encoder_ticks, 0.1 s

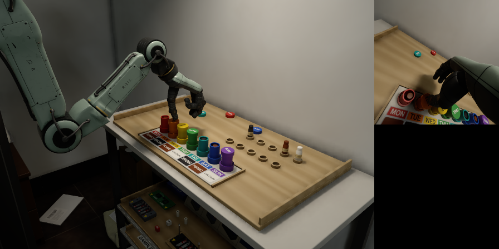R joints -33 3 126 -2 -94 4, 466 268 98, -2 0 -100, 88 48 -2, 49, tips 19 22 148, 31 91 150, 8 90 150, -13 48 80. Torso joints 613. Base. Camera 485 -733 528, -1 90 -43, 100 1 0
1668,2088,3479,2020,984,2092,49,19,22,148,31,91,150,8,90,150,-13,48,80,613,0,0,2048

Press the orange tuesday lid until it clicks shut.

1662,2086,3494,2013,984,2094,51,19,21,149,31,91,150,8,90,150,-13,48,79,612,0,0,2048
